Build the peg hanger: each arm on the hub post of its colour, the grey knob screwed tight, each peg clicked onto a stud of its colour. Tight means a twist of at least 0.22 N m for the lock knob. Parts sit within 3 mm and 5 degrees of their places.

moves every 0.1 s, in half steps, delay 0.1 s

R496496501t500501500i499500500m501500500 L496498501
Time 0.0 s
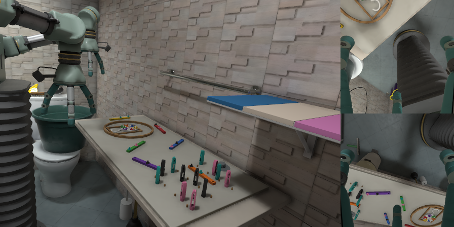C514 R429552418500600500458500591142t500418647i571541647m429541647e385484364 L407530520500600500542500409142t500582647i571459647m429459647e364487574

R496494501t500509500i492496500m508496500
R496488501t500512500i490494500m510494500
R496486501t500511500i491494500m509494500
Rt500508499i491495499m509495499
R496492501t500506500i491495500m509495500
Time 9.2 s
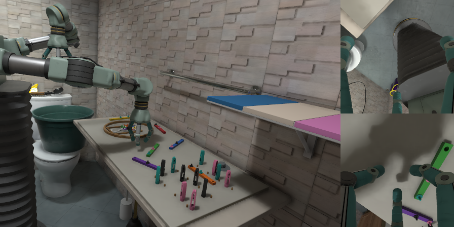C514 R475598492500600500584499446048t500468646i528516647m472516647e425524444 L370530525500600500542500409142t500582647i571459647m429459647e354491589

R530490400502616500500
R531490398500620500500
R531488398500622500500
R532488400500622500500
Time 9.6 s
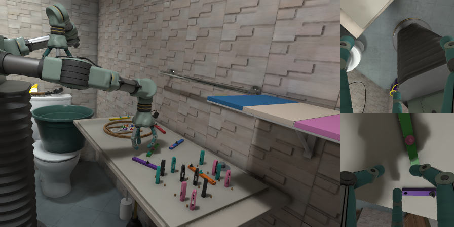C514 R480597477500600500539500408048t500468646i528516647m472516647e426523433 L371530525500600500542500409142t500582647i571459647m429459647e354491589

R530488400500620500500
R526490410500608500500
R522494421500594500500
R514506445500568500500
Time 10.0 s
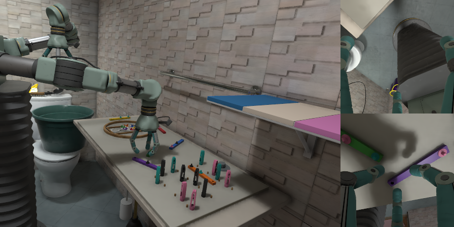C514 R486596462500600500475500403048t500468646i528516647m472516647e426524425 L371530525500600500542500409142t500582647i571459647m429459647e354491589

R508518465500542500500
R501518485500520500500
hold
R496502499
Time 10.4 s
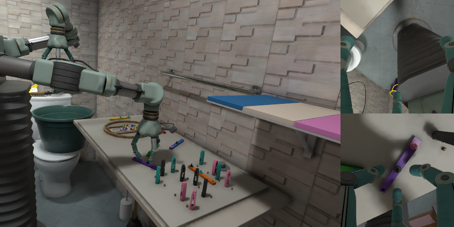C514 R488598454500600500447500415048t500468646i528516647m472516647e425526423 L371530525500600500542500409142t500582647i571459647m429459647e354491589

hold
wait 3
R494496501
hold
hold
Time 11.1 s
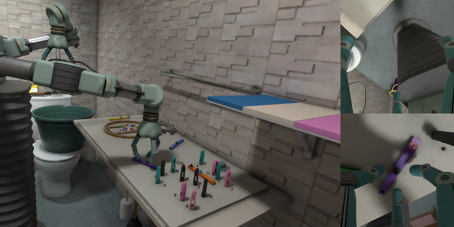C514 R488599454500600500446500416048t500468646i528516647m472516647e425526423 L371530525500600500542500409142t500582647i571459647m429459647e354491589

hold
R493514497500502498500t500503500i496498500m504498500
R491532498t500504500
R491538498t500504500i495497500m505497500
R494526499t500504500i495497500m505497500
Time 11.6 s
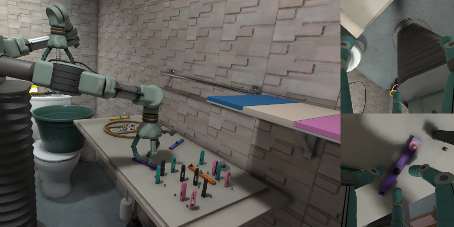C514 R488602454500600500445500416042t500471646i525514647m475514647e425528423 L371530525500600500542500409142t500582647i571459647m429459647e354491589

R494512499t500504500i496497500m504497500
Rt500504500i495497500m505497500
Rt500504500i495497500m505497500
R496498501t500504501i495497500m505497500
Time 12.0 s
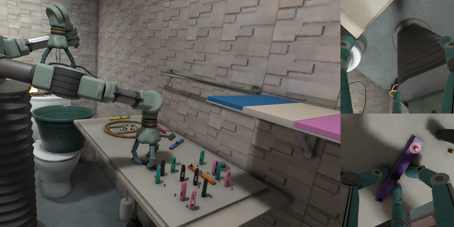C514 R488605454500600500445500416032t500475646i521512647m479512647e425529423 L371530525500600500542500409142t500582647i571459647m429459647e354491589

Rt500504501i495497500m505497500
Rt500505500i495497500m505497500
Rt500506499i495497499m506497499
Rt500501499i499500499m506496499
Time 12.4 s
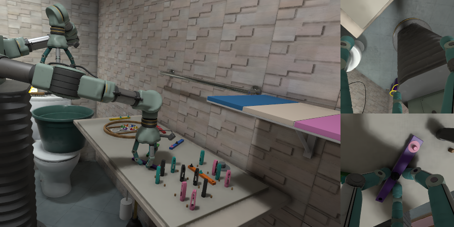C514 R487605454500600500445500416023t500479647i515509647m482511648e425529423 L370530525500600500542500409142t500582647i571459647m429459647e354491589

Rm507496499
R496496499
R496482501m507495499
R495464503498502500500m507495499
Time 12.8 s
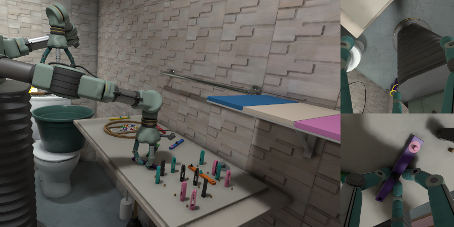C514 R487604454500600500445500416021t500479647i515509647m486509648e425529423 L370530525500600500542500409142t500582647i571459647m429459647e354491589

R486452520500510500500t500502499i499498499m503497498
R473452541500522500500t500505498i496497498m504496496e503484503
R455464570500536500500
R443476596500548500500i497498499m503496498
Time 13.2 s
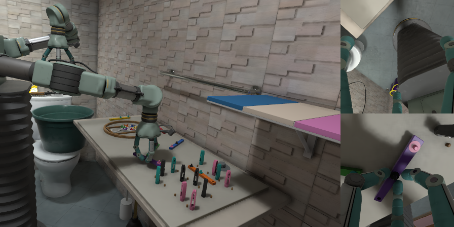C514 R486599456500600500442500419018t500479647i514508646m489507647e425526422 L371530525500600500542500409142t500582647i571459647m429459647e354491589

R434484612500556500500
R430488621500560500500
R427490624500562500500
R427490626500564500500i500497499m502496498
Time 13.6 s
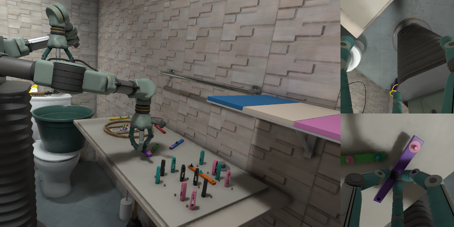C514 R476596475500600500419500441016t500479647i512508646m490507647e426525427 L371530525500600500542500409142t500582647i571459647m429459647e354491589

R425490627500564500500
R427490626500564500500
R427490624500564500500
R427490624500564500500
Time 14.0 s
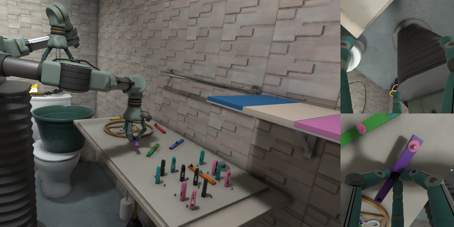C514 R465595495500600500404500472016t500479647i513507645m490507647e426526438 L371530525500600500542500409142t500582647i571459647m429459647e354491589

R429490624500564500500
R427492624500564500500
R429490624502564500500
R430492621502562500500
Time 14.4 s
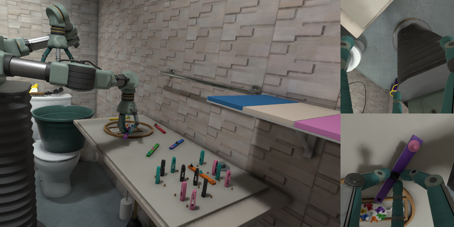C514 R454594515500600499400500507016t500479647i513507645m490507647e424528453 L371530525500600500542500409142t500582647i571459647m429459647e354491589

R437494609502556500500
R445498591500548500500
R461510563500534500500
R476520537500520500500
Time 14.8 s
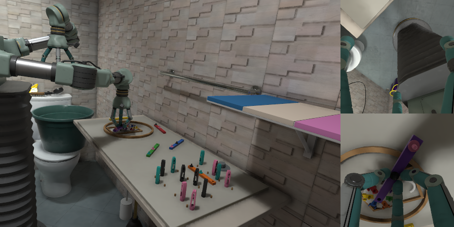C514 R444594532500600500407500536016t500479647i513507645m490507647e419529467 L370530525500600500542500409142t500582647i571459647m429459647e354491589

R487520515
hold
hold
hold
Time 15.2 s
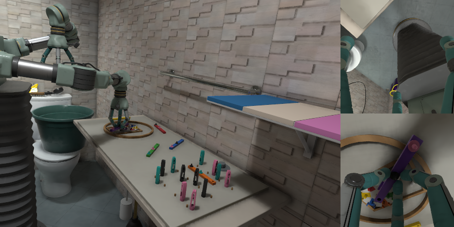C514 R442597535500600500409500542016t500479647i513507645m490507647e418531469 L370530525500600500542500409142t500582647i571459647m429459647e354491589

hold
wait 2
R501498496
hold
hold
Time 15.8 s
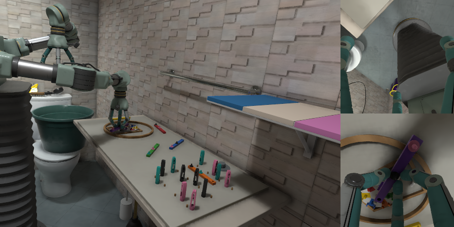C514 R443597535500600500409500542016t500479647i513507645m490507647e418531469 L370530525500600500542500409142t500582647i571459647m429459647e354491589

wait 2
R495500497495502497500
R493502496492504494500
R493504497
R493506497
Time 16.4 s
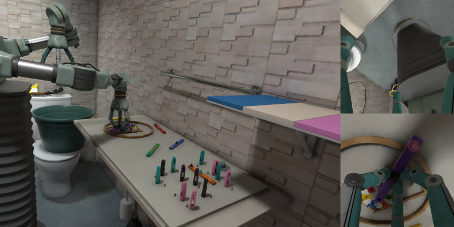C514 R443598535501600498409502542016t500479647i513507645m490507647e418531470 L370530525500600500542500409142t500582647i571459647m429459647e354491589

R495508497
R497512497
R497516497
R498518499
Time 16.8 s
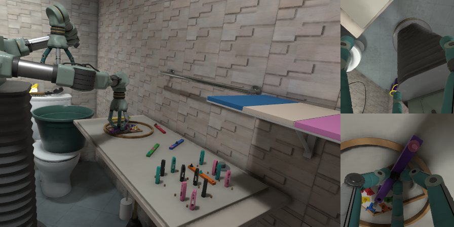C514 R442599535503600496410504543016t500479647i513507645m490507646e417532470 L370530525500600500542500409142t500582647i571459647m429459647e354491589

hold
R498506499
hold
hold
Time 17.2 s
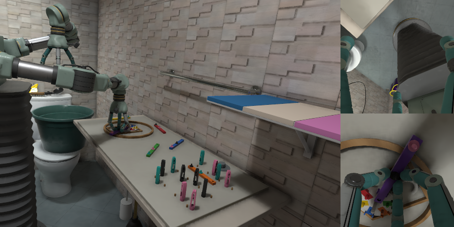C514 R442602535503600496410504543016t500479647i513507645m490507646e417533471 L370530525500600500542500409142t500582647i571459647m429459647e354491589

hold
R498496499t500504499i500498500m501497499
R498494499t500501500i500499500m500499500
R498492499t500499500i501500500m499500500
R498490499t500498500i502501500m498501500
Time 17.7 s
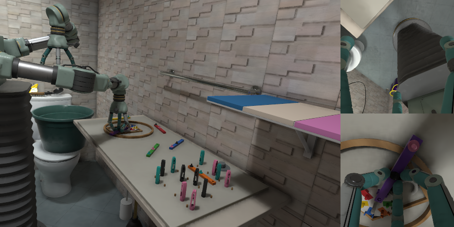C514 R442602535503600496410504543017t500478647i513507645m490507647e417533471 L370530525500600500542500409142t500582647i571459647m429459647e354491589

R498478499t500497500i503502500m497502500
R498458499t500496499i504503500m496502500
R497426497t500493500i509505501m488506500
R497396497502500501500t500497500i508505501e507450496
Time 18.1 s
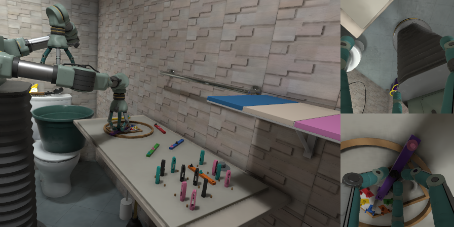C514 R442598535503600496410504543025t500474647i516509645m486509647e418530470 L370530525500600500542500409142t500582647i571459647m429459647e354491589

R497380497505500503500t500499500m491504500e508438492
R497376497505500505500i503502500
R497396497505500503500i502501500
R497420497503500503500
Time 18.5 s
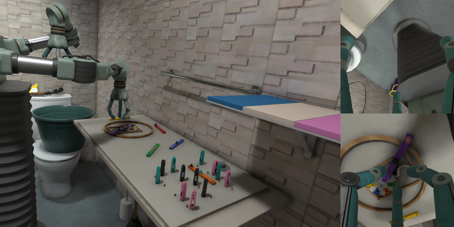C514 R442583535502600498410502543039t500472647i523513646m477514647e419522468 L370530525500600500542500409142t500582647i571459647m429459647e354491589

R498452499
hold
R498490499
hold
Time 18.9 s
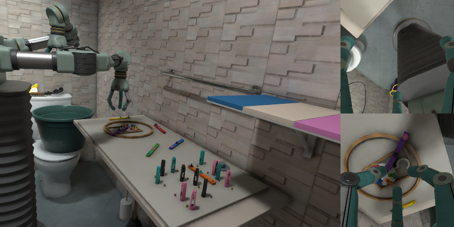C514 R442573535500600500410500543040t500472647i524514646m476514647e419516468 L370530525500600500542500409142t500582647i571459647m429459647e354491589

hold
B501499503
B504496511
B508492522
B512487535
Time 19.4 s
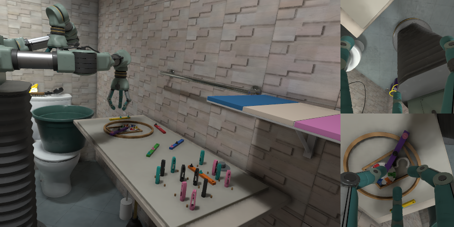C514 R442572536500600500409500542040t500472647i524514646m476514647e420516469 L370530525500600500543500410142t500582647i571459647m429459647e353491589

B516483546
B520480557
B524477565
B527475572
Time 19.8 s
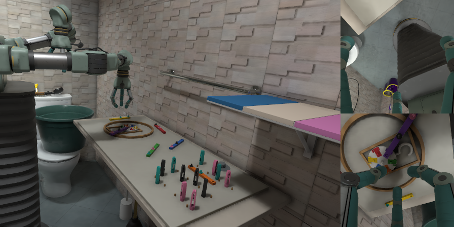C514 R442573552500600500404500529040t500472647i524514646m476514647e431516486 L373530531500600500556500417142t500582647i571459647m429459647e345491593

B529473578
B530473581
B530472583
B530472582
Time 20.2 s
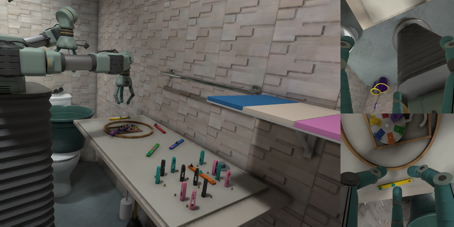C514 R438573577500600500400500507040t500472647i524514646m476514647e442516510 L375530541500600500573500432142t500582647i571459647m429459647e334491595

B529472580
B527474575
B525476569
B522479562
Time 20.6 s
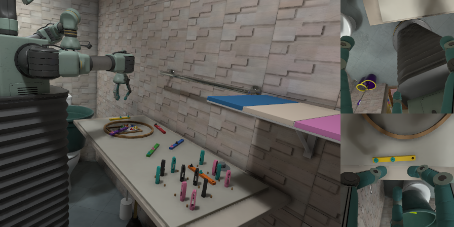C514 R430573598500600500401500487040t500472647i524514646m476514647e447516529 L375530550500600500585500447142t500582647i571459647m429459647e325491595

B519482553
B515486542
B511489530
B506493517
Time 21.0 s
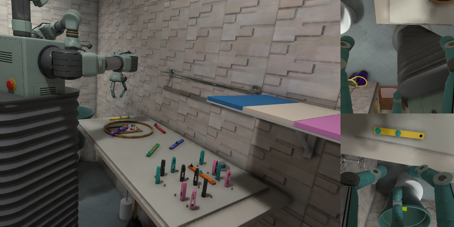C514 R419573614500600500404500471040t500472647i524514646m476514647e447516550 L373530558500600500593500462142t500582647i571459647m429459647e317491593

hold
hold
hold
hold
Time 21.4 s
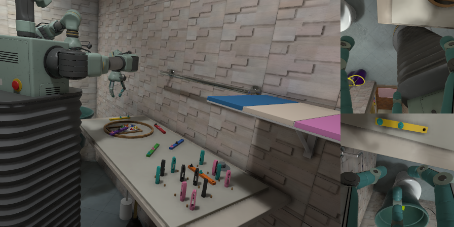C514 R418572615500600500405500469040t500472647i524514646m476514647e448516551 L373530558500600500593500464142t500582647i571459647m429459647e316491593

hold
hold
hold
hold
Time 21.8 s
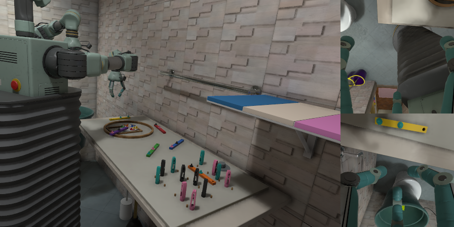C514 R418573615500600500405500469040t500472647i524514646m476514647e447516551 L373530559500600500593500464142t500582647i571459647m429459647e316491593

hold
R511500477500490500500t500496500i504502500m496502500
R525504457500476500500
R544512426500458500500
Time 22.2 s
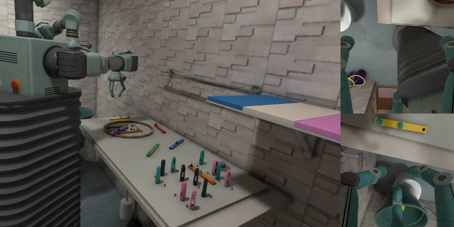C514 R418573614501600500406500467043t500470647i526515646m475515647e450516550 L373530559500600500593500464142t500582647i571459647m429459647e316491593

R557516402500444500500
R569518383500434500500
R573520374500428500500
R576520369498426500500
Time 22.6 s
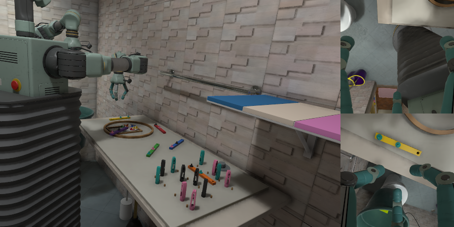C514 R426575602501600500417501444048t500468647i528516646m472516647e463517542 L373530559500600500593500464142t500582647i571459647m429459647e316491593

R576520369498424500500
R576520369498424500500
R576520369498424500500
R575522367498424500500
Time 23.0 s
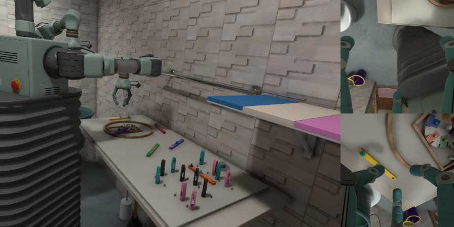C514 R438579582501600501446501416048t500468647i528516646m472516647e481517526 L373530558500600500593500464142t500582647i571459647m429459647e316491593

R575522367498424500500
R575522367498424500500
R574520369498424500500 L498498499
R574520369500424500500
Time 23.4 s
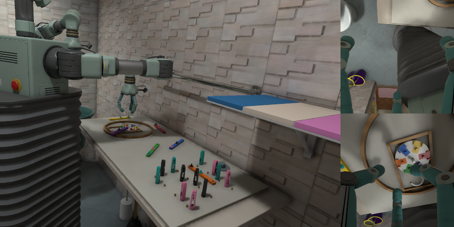C514 R451583561500600500485500401048t500468647i528516646m472516647e494517506 L373530558500600500593500464142t500582647i571459647m429459647e316491593

R574520369500422500500
R574520369500422500500
R574520371500422500500
R574520371498424499500
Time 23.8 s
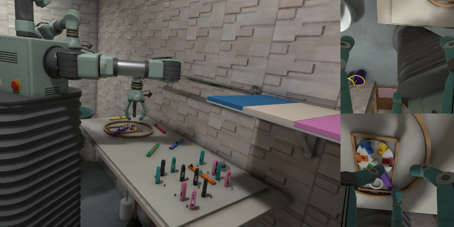C514 R463586540500600501527501404048t500468647i528516646m472516647e501517482 L373530558500600500593500464142t500582647i571459647m429459647e316491593

R574522369498424499500
R574522369498424499500
R574520369500422500500
R574520369500422500500
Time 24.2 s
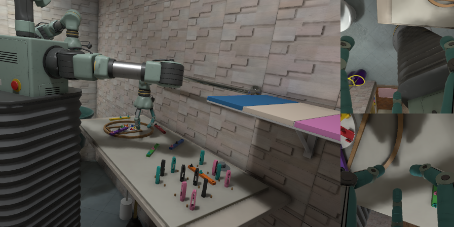C514 R476590520500600500564500423048t500468647i528516646m472516647e501519455 L373530558500600500593500464142t500582647i571459647m429459647e316491593

R572520372500424500500
R568520381500430498500
R560520395500438498500
R542526424500454498500e464510435
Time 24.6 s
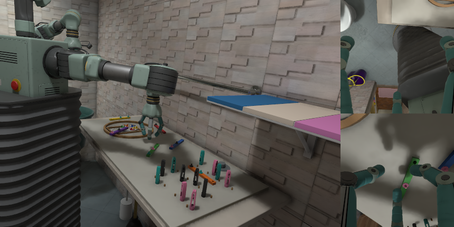C514 R489594498500600501591501459048t500468647i528516646m472516647e492522426 L373530558500600500593500464142t500582647i571459647m429459647e316491593

R524530455500470500500
R509524479
hold
R499504496
